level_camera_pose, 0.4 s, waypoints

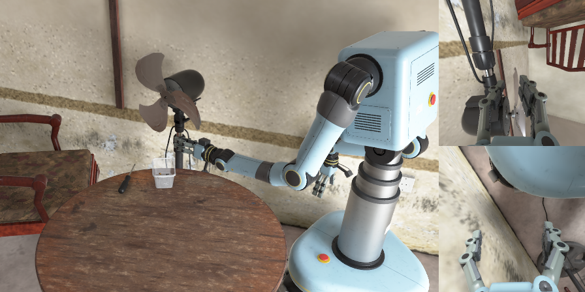R 522 1158 1611, 0 100 0, -66 0 -75, 104. L -106 908 1550, -78 5 62, -62 -15 -77, 30. Camera 1463, 3 51 86, 100 -5 0
R630789653500600500434500425104 L474727637422505562438485423030

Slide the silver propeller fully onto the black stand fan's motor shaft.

L462721641423497564437485424030
